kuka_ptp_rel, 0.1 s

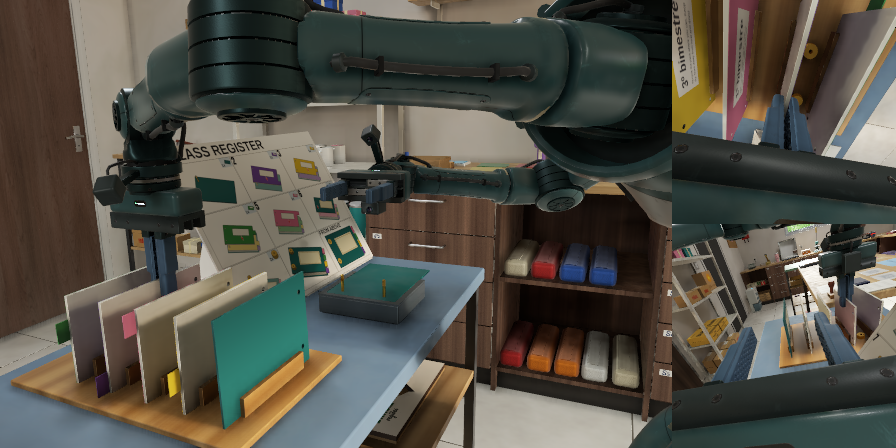R joints 54 10 -61 74 -45 56 -81, 435 161 189, -31 95 1, 95 31 0, 64. L joints 100 63 -108 80 -84 82 123, 497 436 108, 0 0 -100, 95 30 0, 3. Torso joints 400. Base. Camera -121 743 322, 69 -69 -22, -71 -70 -3

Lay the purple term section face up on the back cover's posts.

R: PTP_REL {A1 -0.02, A2 0.03, A3 0.00, A4 0.06, A5 -0.01, A6 -0.02, A7 0.00}
L: PTP_REL {A1 0.96, A2 0.10, A3 0.40, A4 0.10, A5 0.14, A6 1.30, A7 0.02}
L: GRIP(0.0)
